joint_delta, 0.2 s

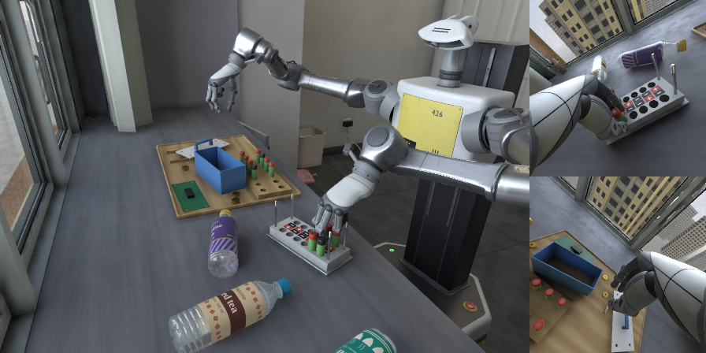R joints 58 82 -28 112 77 -85 42, 628 -417 205, 0 0 -100, 100 0 0, 22, tips 15 31 134, 26 69 135, 7 69 135, -11 43 72. L joints 75 65 -74 131 47 -83 101, 622 173 52, 9 -9 -99, -97 -21 -7, 19, tips 16 -32 134, 26 -68 135, 7 -68 135, -11 -47 60. Torso joints 481. Base. Camera 1076 702 521, -43 -79 -43, -88 48 0

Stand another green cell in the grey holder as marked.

R500500500500500500500501t500500500i500500500m500500500r500500500 L500500500500500500500501t500501500i500499500m500499500r500500500 B500500500
